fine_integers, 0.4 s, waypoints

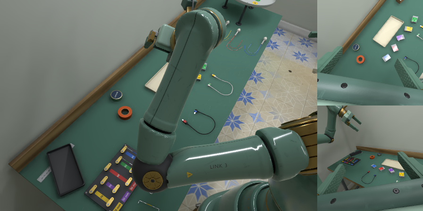R 385 -106 357, 22 97 -7, 98 -21 6, 110. L 418 425 382, 65 -1 -76, -35 -89 -29, 110. Camera -29 621 778, 56 -24 -80, -28 -96 9
38544,-10640,35732,-14010,-11926,-13692,11000,41785,42474,38157,-27310,6679,-10063,11000

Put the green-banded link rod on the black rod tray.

38571,-10603,38043,-14015,-11919,-13686,11000,41753,42483,38209,-27302,6664,-10056,11000
